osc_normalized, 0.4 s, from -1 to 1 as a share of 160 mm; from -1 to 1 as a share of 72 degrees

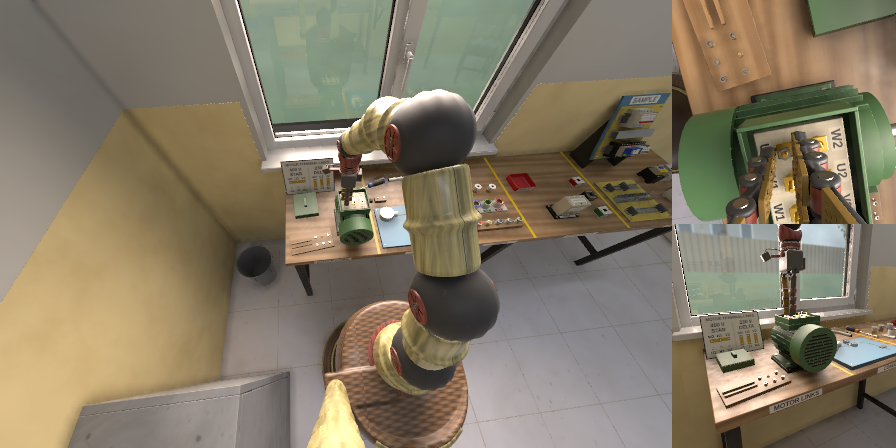R 599 78 212, -1 0 -100, 99 -15 -1, 14. Camera 46 185 950, 51 -6 -86, -11 -99 0

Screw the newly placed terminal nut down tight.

[0.007, -0.002, -0.004, 0.006, -0.002, 0.698, 0.78]
